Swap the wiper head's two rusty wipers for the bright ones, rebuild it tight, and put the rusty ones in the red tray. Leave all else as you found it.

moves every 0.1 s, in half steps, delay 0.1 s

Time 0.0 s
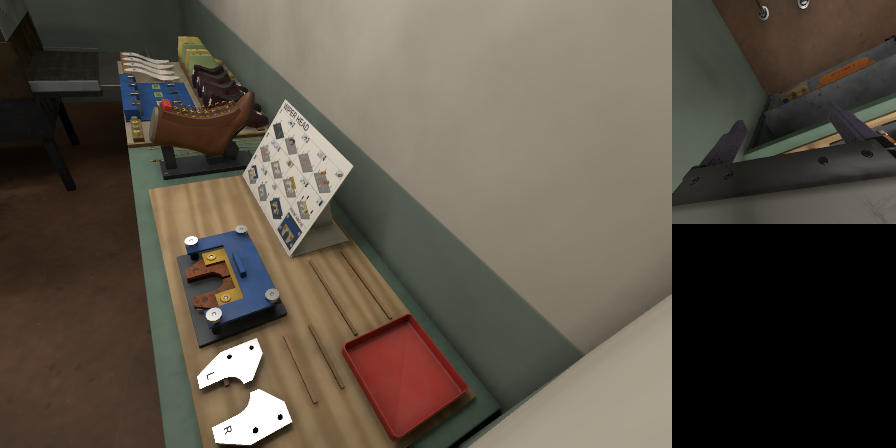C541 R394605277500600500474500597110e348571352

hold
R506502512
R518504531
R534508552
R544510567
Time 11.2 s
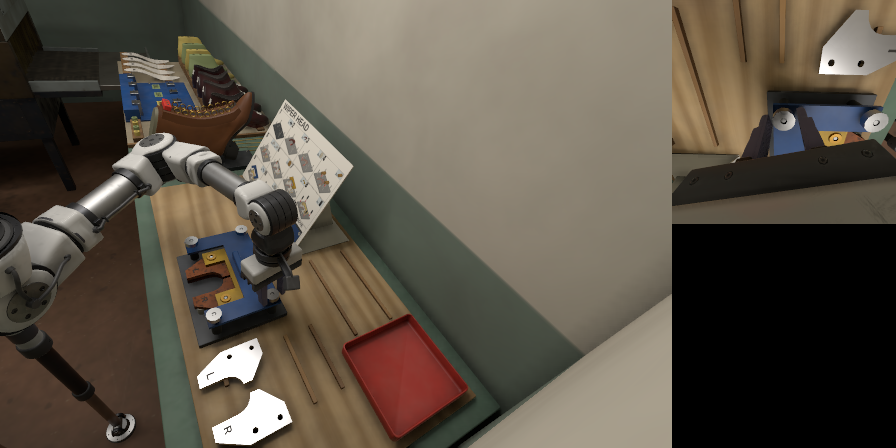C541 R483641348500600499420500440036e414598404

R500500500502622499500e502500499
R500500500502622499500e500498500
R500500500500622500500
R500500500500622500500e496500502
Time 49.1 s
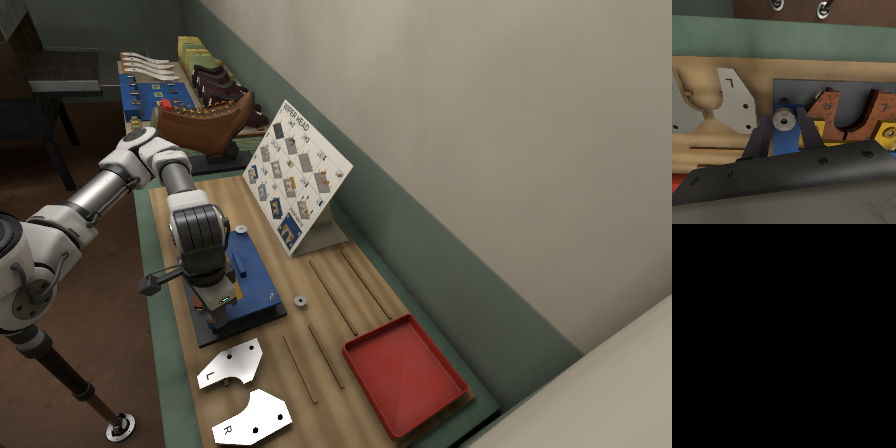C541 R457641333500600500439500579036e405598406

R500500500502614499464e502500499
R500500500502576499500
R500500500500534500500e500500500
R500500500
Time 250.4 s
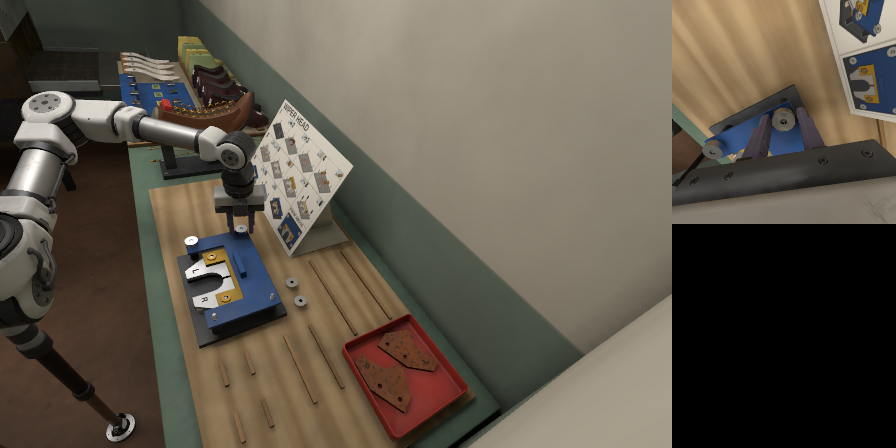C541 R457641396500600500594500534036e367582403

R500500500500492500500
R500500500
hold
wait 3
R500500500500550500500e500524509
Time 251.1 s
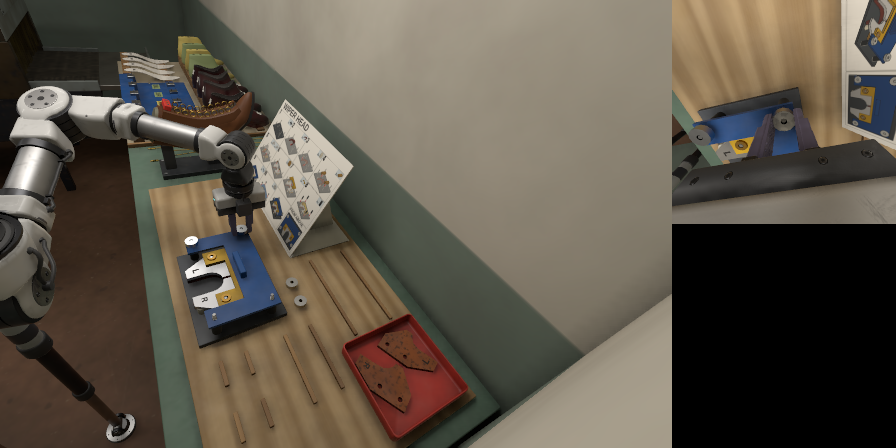C541 R457641395500600500588500548027e367581402

R500500500500598500500
R500500500500622500500
R500500500500624500500
R502500499500626500500
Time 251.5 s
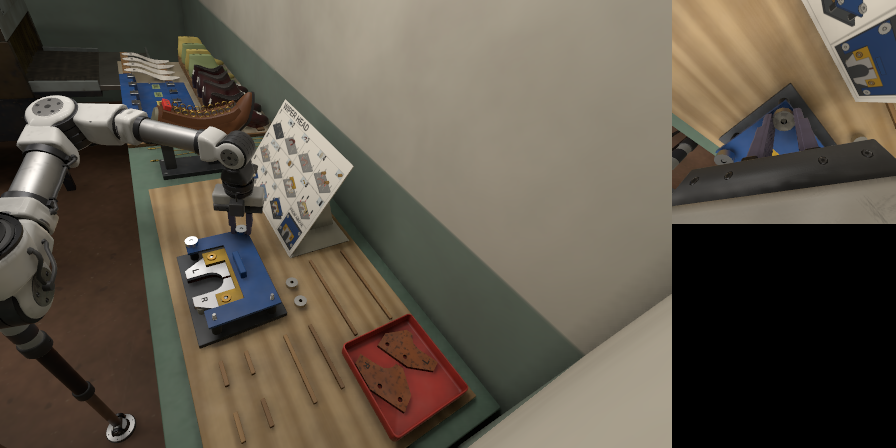C541 R457641396500600500600500496027e367586404

R502500499500626500500e506544512
R502500499500626500500
R502500499500626500500
R502500499500626500500
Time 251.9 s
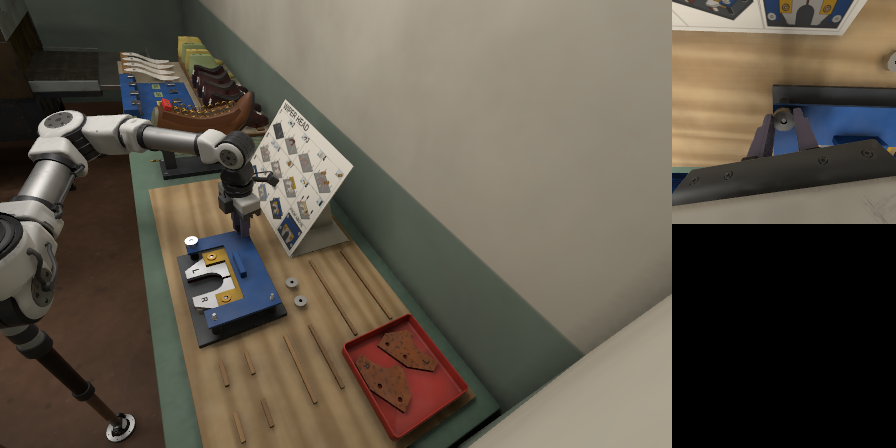C541 R457641396500600500569500427027e368595406

R502500499500626500500e503502501
R504500498500626500500
R504500498500626500500e503500501
R504500498500626500500e502494499
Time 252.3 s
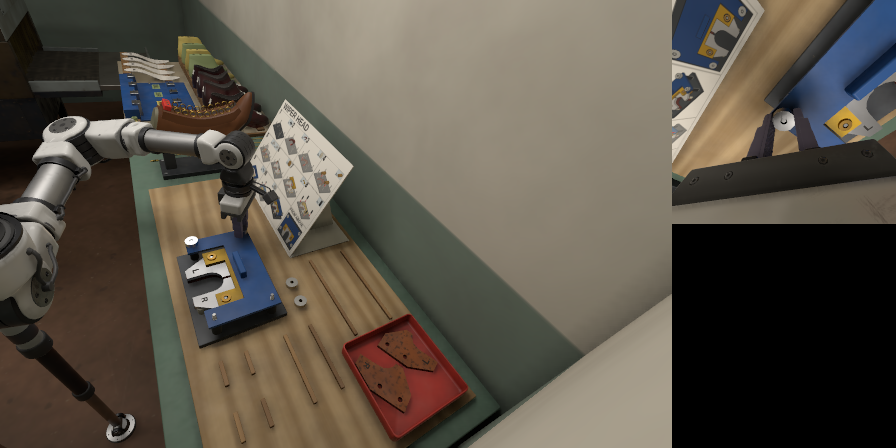C541 R457641396500600500476500403027e368598407

R504500498500626500500
R503500496500626500500e504498500
R503500496500626500500e504490498
R501500497500626500500
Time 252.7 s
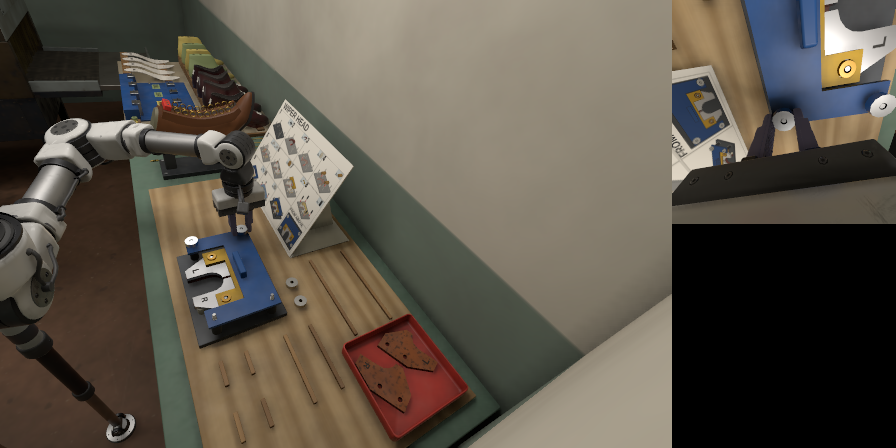C541 R457641396500600500410500457027e368598407

R501500497501626502500e505506502
R501500497501626502500e502492499
R501500497500626500500
R501500497500624500500
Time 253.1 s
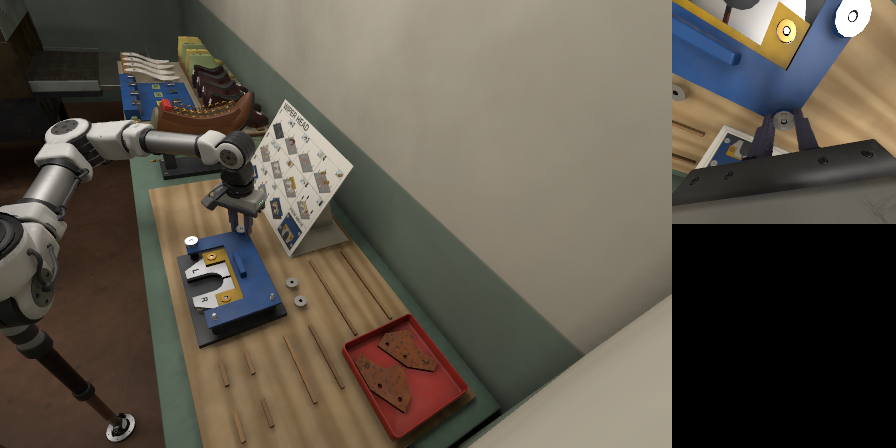C541 R457641396500600500409500542027e368598407

R501500497501618502510
R501500497500578500509
R501500497500528500500e502494499
R499500498501462502500e493448490
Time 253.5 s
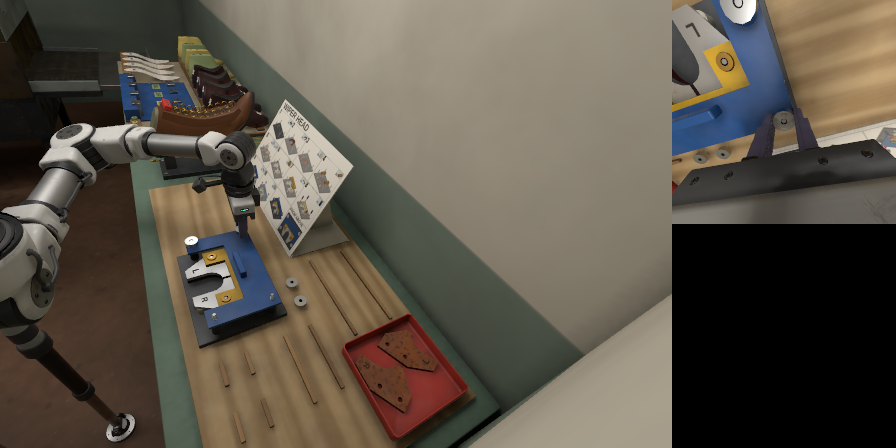C541 R457642396500600500463500593032e369602408

R498500501501410502500
R498500501500382500500
R500500500499378498500e496460488
R500500500500378500500e494472492
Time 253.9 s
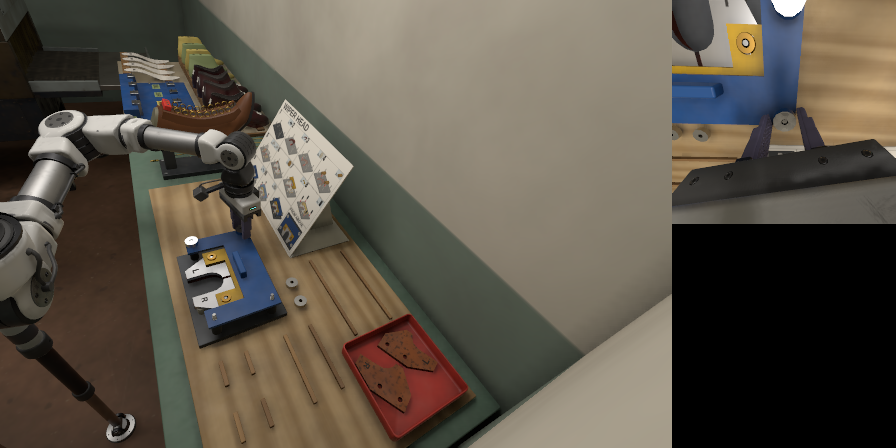C541 R457642395500600500424500565036e368593406

R500500500500378500500
R500500500500378500500
R500500500500378500500
R500500500502380499500e497472490
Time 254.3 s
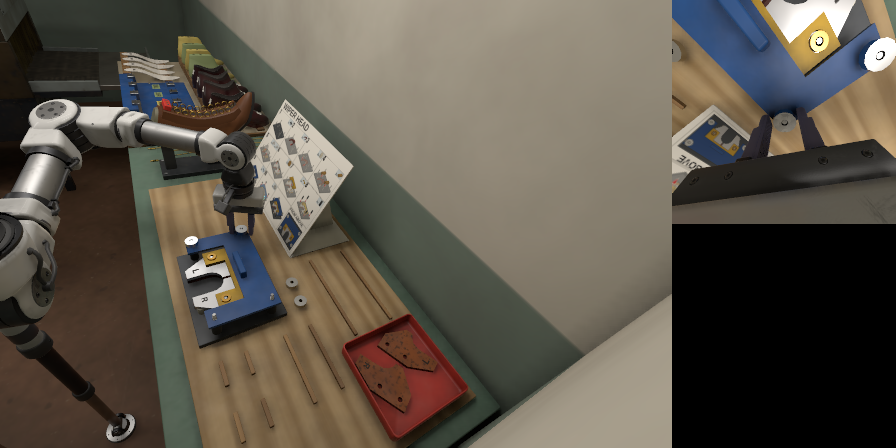C541 R457642395500600500401499485036e367587404

R500500500500380500500e498488496
R500500500500378500500e499506503
R500500500500378500500
R500500500502378499500e498506501
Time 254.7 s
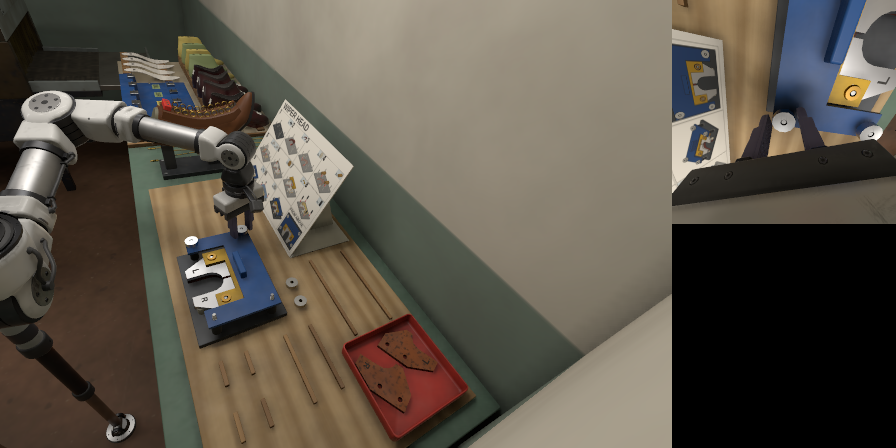C541 R457642395500600499447499415036e367583403

R500498500502378499500
R500500500500378500500e499508503
R500500500500378500500e500500500
R500502500500380500500e501504502
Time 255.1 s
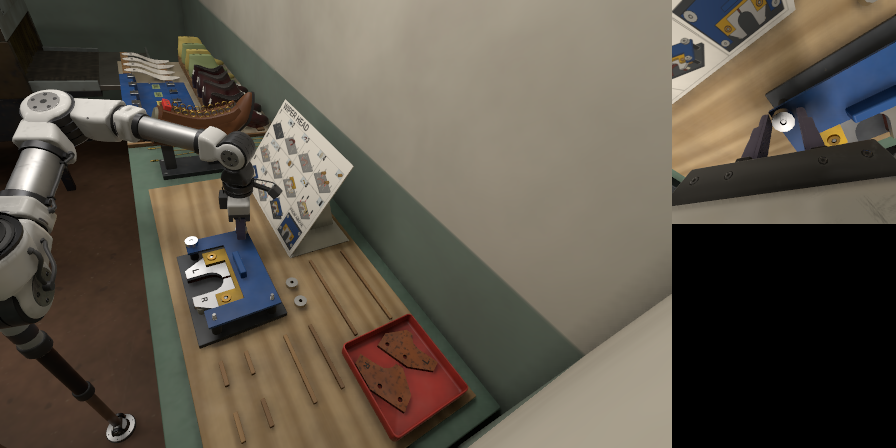C541 R457641396500600500529500404036e367583403

R500500500500380500500e500500500
R500500500500378500500e499504503
R500500500500378500500e499506503
R500500500500378500500e499494498
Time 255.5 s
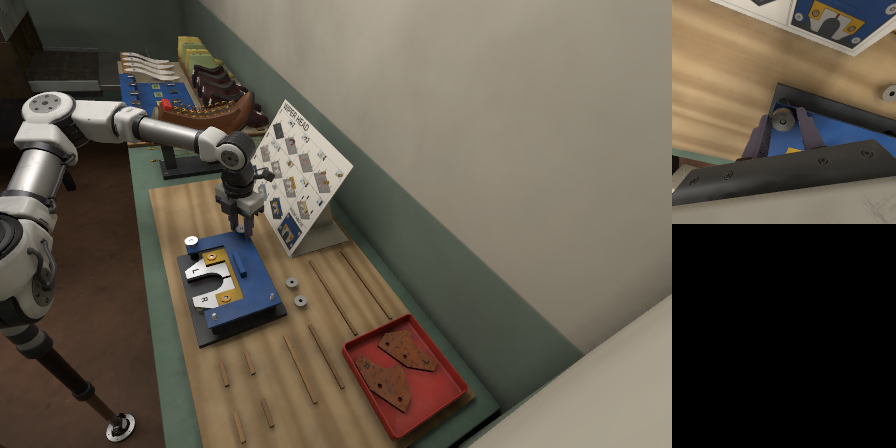C541 R457642395500600500586500449036e367584403

R500500500500386500464e501506502
R500500500500424500500
R500500500500466500500
hold
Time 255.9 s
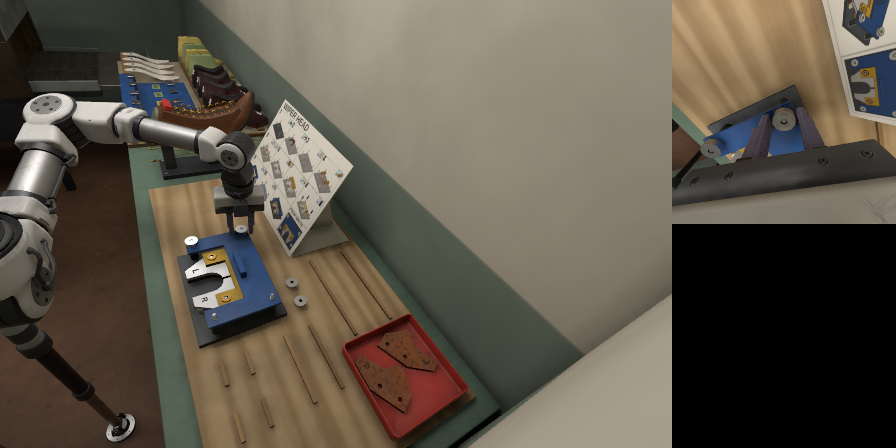C541 R457642395500600499595500531036e367584403

hold
hold
hold
hold
R500500500500546500500e504522507
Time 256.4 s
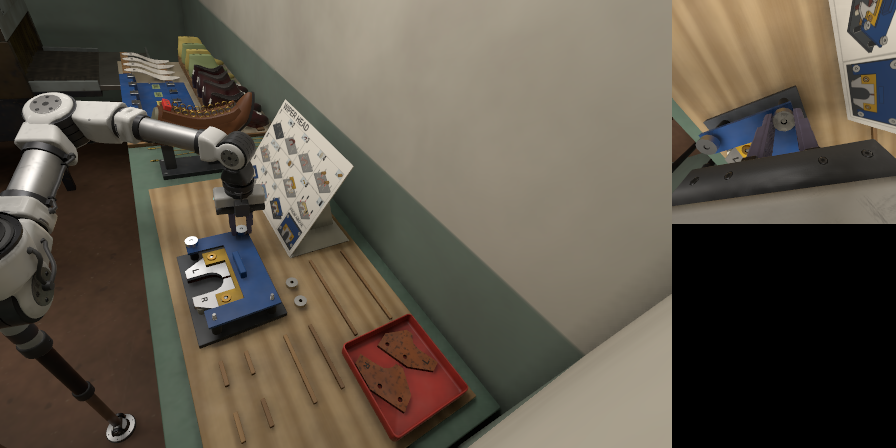C541 R457642395500600499594500535027e367584403

R500500500500592500500
R500500500500616500500
R502500499500616500500
R502500499500618500500
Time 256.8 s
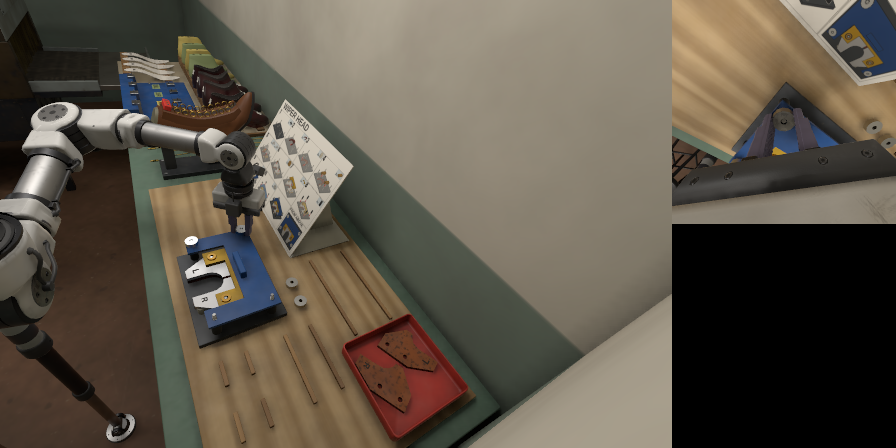C541 R457642396500600500597500475027e367589405

R502500499500618500500e507538510
R502500499500618500500
R502500499500618500500
R502500499500618500500e503502501
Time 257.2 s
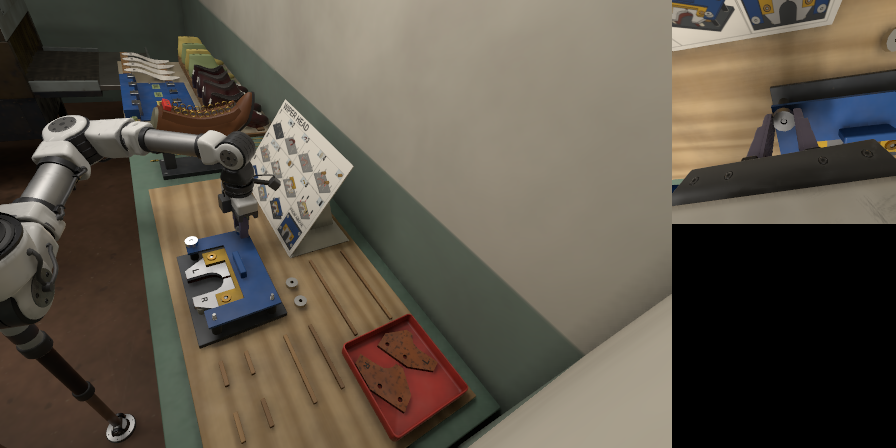C541 R457642396500600500547500412027e368597407

R502500499500618500500
R504500498500618500500
R504500498500618500500e502492499
R504500498500618500500
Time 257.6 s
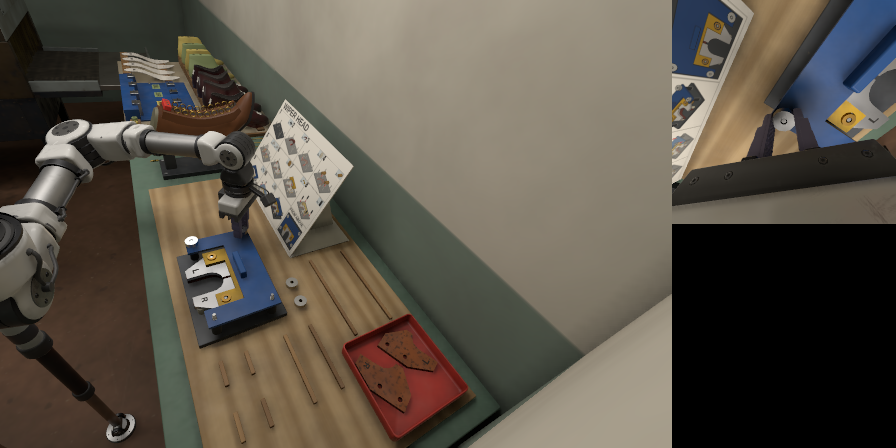C541 R457642396500600500467500406027e369599407

R504500498500618500500
R503500496500618500500e504500500
R503500496500618500500e501486497
R503500496500618500500
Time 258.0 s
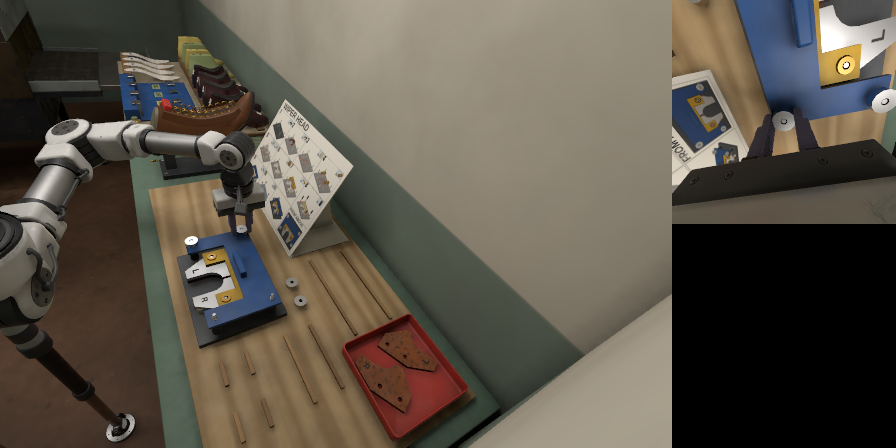C541 R457642396500600500408500461027e368599407

R501500497500618500500e502496499
R501500497500618500500e504492498
R501500497501614502500
R501500497501596502500
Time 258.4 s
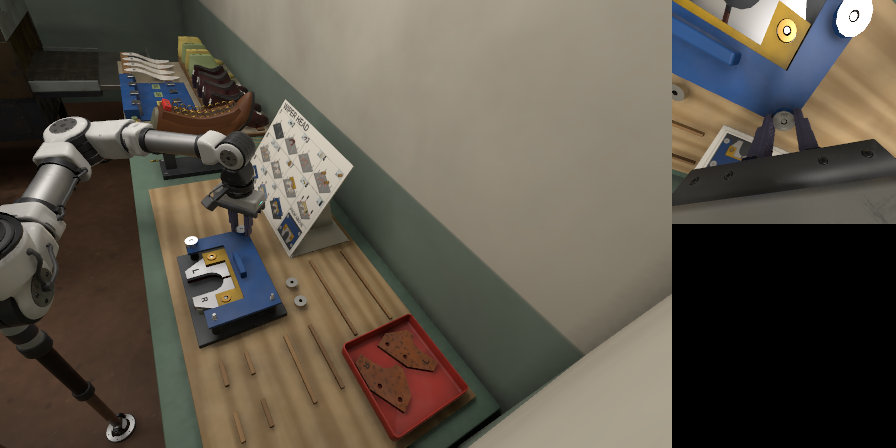C541 R457642396500600500409500541027e368598407

R501500497501570502500
R501500497501540502500
hold
hold
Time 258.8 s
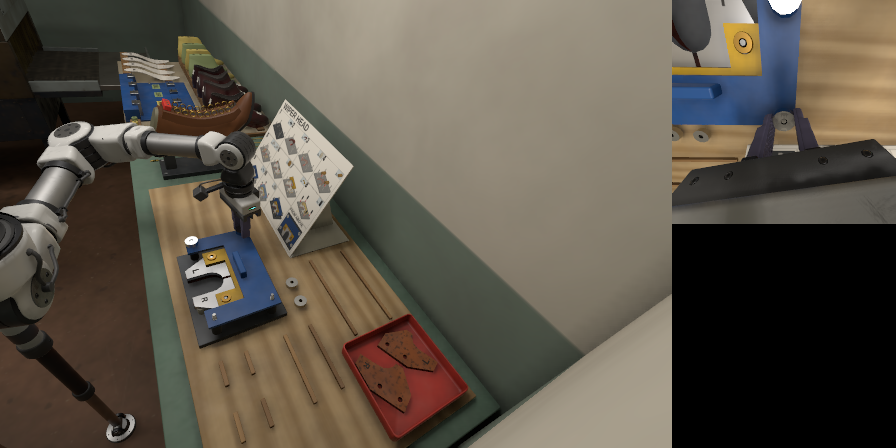C541 R457642396500600500433500575027e369600407

hold
R501500497500502500514
hold
hold
hold
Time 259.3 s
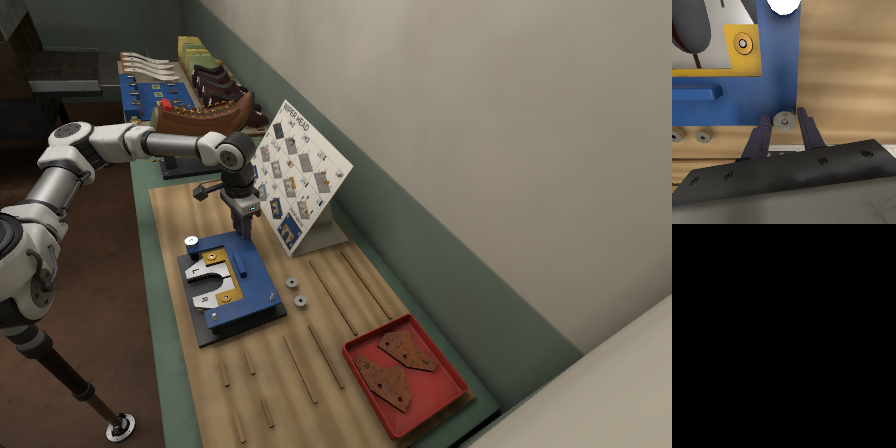C541 R457642395500600500434500575041e369601407

R500490500500492500500e500476496
R502470499500478500500e499446489
R512452492501458502503e509428486
R529444478500438500500e529430487
